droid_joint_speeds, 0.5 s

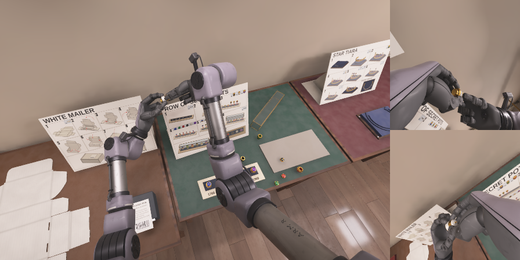R joints 41 -11 88 21 -96 79, 659 -55 379, 7 91 -40, 66 -34 -67, 11, tips 14 34 124, 22 60 125, 5 60 125, -12 43 56, -28 40 51. L joints 31 -7 63 111 -48 -3, 658 -30 365, 1 -91 42, -100 -5 -7, 16, tips 16 -32 124, 22 -63 125, 5 -62 124, -12 -43 55, -28 -40 51. Torso joints 581. Base. Head -17 60. Camera 223 -20 877, 47 -15 -87, -30 -96 0

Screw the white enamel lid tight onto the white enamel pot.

[0.11, -0.02, -0.13, -0.05, -0.17, 0.27, 1.00, 0.002, 0.000, 0.000, 0.000, 0.000, 0.000, 0.000, 0.000, 0.000, 0.000, 0.000, 0.000, 0.000, 0.000, 0.000, 0.08, 0.02, -0.24, 0.33, -0.11, -0.50, 0.99, -0.003, 0.007, 0.003, 0.002, -0.003, 0.001, 0.000, -0.002, 0.002, 0.000, 0.000, 0.000, 0.000, 0.000, 0.000, 0.000, 0.000, 0.000, 0.000, 0.00, 0.00]
